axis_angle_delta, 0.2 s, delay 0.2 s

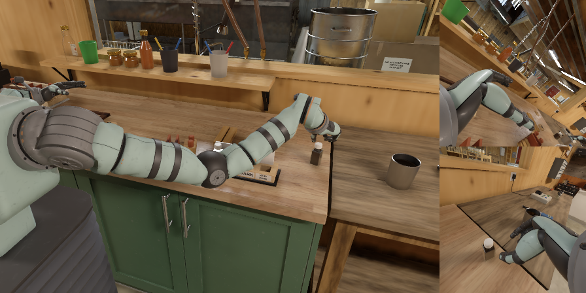R 516 -718 1041, 51 15 -85, 27 -96 -1, 23, tips 12 15 104, 12 64 105, 5 36 63. L 490 159 1127, 10 -99 5, -99 -10 -1, 81, tips 13 10 103, 18 -89 104, 3 -89 105. Base. Camera -340 -650 1494, 82 25 -51, 29 -96 0

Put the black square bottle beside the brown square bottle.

right position: 0.2 -0.9 -0.2; rotation: -0.27 0.00 -0.96 1.6; thumb: 0.0 0.0 0.0; index: 0.0 0.1 0.0; middle: 0.0 0.0 0.0
left position: 0.0 0.0 0.0; rotation: -0.67 -0.72 -0.17 0.1
